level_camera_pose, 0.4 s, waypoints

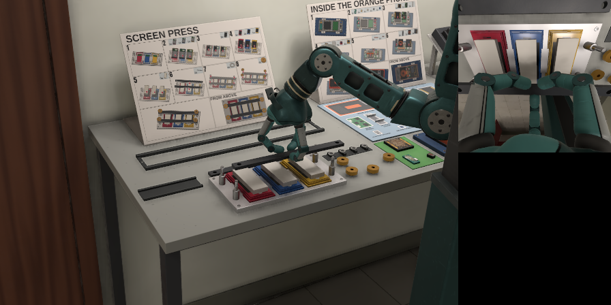R 138 657 1243, 0 100 1, 100 0 -8, 20, tips 0 -15 133, 13 7 134, -22 13 137. Base. Camera 1596, 0 46 89, 100 -1 0
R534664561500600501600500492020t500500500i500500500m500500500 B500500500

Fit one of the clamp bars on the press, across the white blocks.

R533668555500600500600500493005t500501499i495497496m513492492
